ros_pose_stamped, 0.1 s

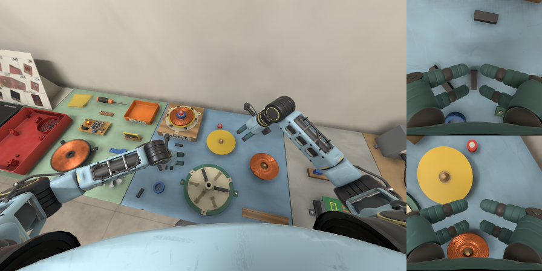R 491 -220 117, 28 21 -94, 60 -80 0, 15, tips 19 -15 109, 19 16 109, -19 16 109, -19 -16 109. L 412 125 31, 31 -3 -95, -10 -100 0, 14, tips 19 15 109, 19 -15 109, -19 -16 109, -19 16 109. Base. Head -4 57. Camera 123 -5 671, 54 -3 -84, -6 -100 0
right_pose: {position: {x: 0.4908, y: -0.2199, z: 0.1166}, orientation: {x: -0.933, y: -0.313, z: -0.166, w: 0.055}}
right_gripper: {position: 0.0148}
right_thumb: {thumb_x: 0.0186, thumb_y: -0.0153, thumb_z: 0.1092}
right_index: {index_x: 0.0186, index_y: 0.0156, index_z: 0.1091}
right_middle: {middle_x: -0.0186, middle_y: 0.0157, middle_z: 0.1093}
right_ring: {ring_x: -0.0186, ring_y: -0.0156, ring_z: 0.1094}
left_pose: {position: {x: 0.4120, y: 0.1246, z: 0.0315}, orientation: {x: 0.987, y: -0.048, z: 0.156, w: 0.006}}
left_gripper: {position: 0.0144}
left_thumb: {thumb_x: 0.0186, thumb_y: 0.0151, thumb_z: 0.1089}
left_index: {index_x: 0.0186, index_y: -0.0155, index_z: 0.1089}
left_middle: {middle_x: -0.0186, middle_y: -0.0155, middle_z: 0.1089}
left_ring: {ring_x: -0.0186, ring_y: 0.0155, ring_z: 0.1089}
base: {forward: 0.0000, left: 0.0000, turn_left: 0.000}
head: {pan: -0.064, tilt: 0.995}

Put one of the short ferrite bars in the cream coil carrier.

right_pose: {position: {x: 0.4906, y: -0.2199, z: 0.1166}, orientation: {x: -0.933, y: -0.313, z: -0.166, w: 0.055}}
right_gripper: {position: 0.0149}
right_thumb: {thumb_x: 0.0186, thumb_y: -0.0149, thumb_z: 0.1093}
right_index: {index_x: 0.0186, index_y: 0.0148, index_z: 0.1092}
right_middle: {middle_x: -0.0186, middle_y: 0.0158, middle_z: 0.1092}
right_ring: {ring_x: -0.0186, ring_y: -0.0151, ring_z: 0.1095}
left_pose: {position: {x: 0.4129, y: 0.1244, z: 0.0160}, orientation: {x: 0.987, y: -0.048, z: 0.156, w: 0.006}}
left_gripper: {position: 0.0147}
left_thumb: {thumb_x: 0.0186, thumb_y: 0.0151, thumb_z: 0.1090}
left_index: {index_x: 0.0186, index_y: -0.0157, index_z: 0.1091}
left_middle: {middle_x: -0.0186, middle_y: -0.0157, middle_z: 0.1091}
left_ring: {ring_x: -0.0186, ring_y: 0.0157, ring_z: 0.1091}
base: {forward: -0.0001, left: 0.0002, turn_left: 0.000}
head: {pan: -0.061, tilt: 0.996}
